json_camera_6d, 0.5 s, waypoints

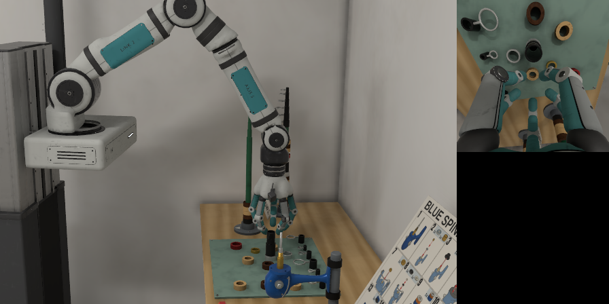R 121 203 1677, -1 97 25, -49 -22 84, 47, tips 0 -31 147, 30 -10 147, 19 26 147, -19 26 146, -30 -10 147. Camera 681, 1 -97 -25
{"arm": {"position": [0.121, 0.203, 1.677], "rotation": [-0.870, 0.115, -0.479, -0.493, -0.221, 0.842], "gripper": 0.047, "thumb": [0.000, -0.031, 0.147], "index": [0.030, -0.010, 0.147], "middle": [0.019, 0.026, 0.147], "ring": [-0.019, 0.026, 0.146], "little": [-0.030, -0.010, 0.147]}}

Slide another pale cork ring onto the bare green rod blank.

{"arm": {"position": [0.120, 0.249, 1.687], "rotation": [-0.870, 0.114, -0.479, -0.492, -0.221, 0.842], "gripper": 0.039, "thumb": [0.000, -0.026, 0.147], "index": [0.024, -0.008, 0.147], "middle": [0.016, 0.022, 0.147], "ring": [-0.016, 0.022, 0.146], "little": [-0.025, -0.008, 0.147]}}
